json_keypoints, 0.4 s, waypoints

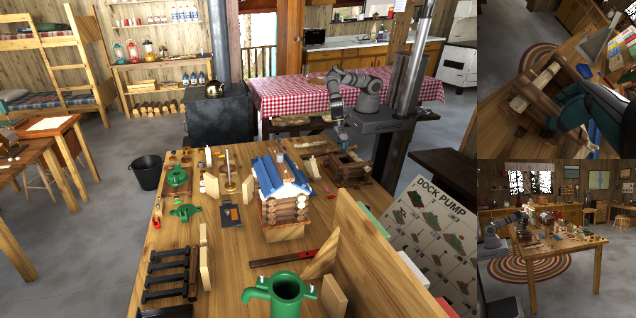R 400 391 914, -4 -20 -98, 0 98 -20, 22, tips 12 21 104, 17 56 106, 4 57 104. Base. Camera 997 1500 1545, -7 -87 -49, -99 11 -6
{"arm": {"points": [404.9, 415.2, 1031.7, 399.7, 370.4, 918.5, 399.8, 411.8, 910.0], "thumb": [12.3, 21.2, 104.1], "index": [17.5, 55.5, 105.5], "middle": [3.8, 56.6, 104.3]}, "base": [0.0, 0.0, 0.000]}

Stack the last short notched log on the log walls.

{"arm": {"points": [404.2, 415.3, 1017.5, 399.0, 378.0, 902.7, 399.1, 404.7, 897.3], "thumb": [13.3, 34.9, 100.3], "index": [17.5, 46.3, 102.6], "middle": [3.7, 51.3, 102.9]}, "base": [0.1, 0.0, 0.000]}
